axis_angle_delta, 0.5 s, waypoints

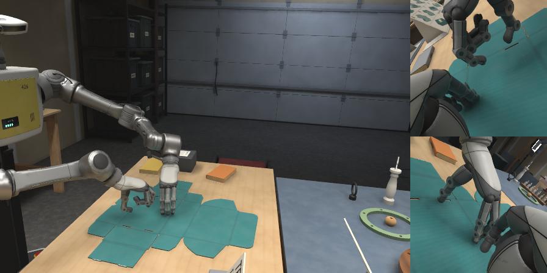R 686 -80 46, 11 9 -99, 80 58 14, 28, tips 15 20 122, 16 82 123, 7 47 80, -11 43 72. L 737 32 17, 2 -2 -100, -34 94 -2, 103, tips 9 7 133, 25 -112 135, 6 -113 135, -11 -113 131. Base. Camera 1142 -935 601, -25 92 -29, 96 27 4

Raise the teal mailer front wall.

right position: -8.5 7.1 -0.7; rotation: 0.54 0.32 0.78 6.8; gripper: 2.9; thumb: 0.0 0.0 0.0; index: 0.0 -0.1 0.0; middle: 0.0 0.0 0.0; ring: 0.0 0.0 -0.1
left position: -0.2 0.1 -1.2; rotation: 0.60 0.80 -0.04 1.4; gripper: 10.4; thumb: 0.0 0.0 0.0; middle: 0.1 -0.7 0.1
